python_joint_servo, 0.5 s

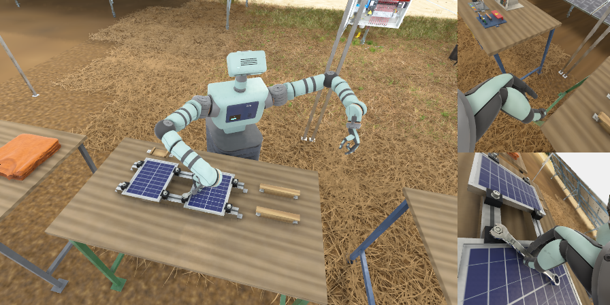R joints 99 69 -99 88 -115 135 -28, 452 -339 75, 0 -4 -100, -97 -25 1, 9, tips 12 28 104, 18 49 106, 3 50 106. L joints 96 106 -88 101 -83 59 -122, 520 398 191, 13 -72 -68, -67 -57 47, 15, tips 13 -20 104, 13 -59 105, 5 -37 62. Torso joints 206. Base. Camera 1123 -430 966, -68 24 -70, 31 95 3
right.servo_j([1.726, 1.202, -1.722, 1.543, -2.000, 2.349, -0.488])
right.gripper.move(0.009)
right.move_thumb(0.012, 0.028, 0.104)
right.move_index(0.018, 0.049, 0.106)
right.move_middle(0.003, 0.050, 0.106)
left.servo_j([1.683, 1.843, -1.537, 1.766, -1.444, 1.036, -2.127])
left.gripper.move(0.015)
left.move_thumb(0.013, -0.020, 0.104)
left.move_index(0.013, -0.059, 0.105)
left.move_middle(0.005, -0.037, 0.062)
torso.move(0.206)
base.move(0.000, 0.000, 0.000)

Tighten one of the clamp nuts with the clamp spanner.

right.servo_j([1.685, 1.160, -1.677, 1.387, -1.936, 2.371, -0.387])
right.gripper.move(0.000)
right.move_thumb(0.014, 0.036, 0.102)
right.move_index(0.017, 0.042, 0.103)
right.move_middle(0.004, 0.045, 0.104)
left.servo_j([1.683, 1.841, -1.537, 1.764, -1.444, 1.037, -2.127])
left.move_middle(0.005, -0.037, 0.061)
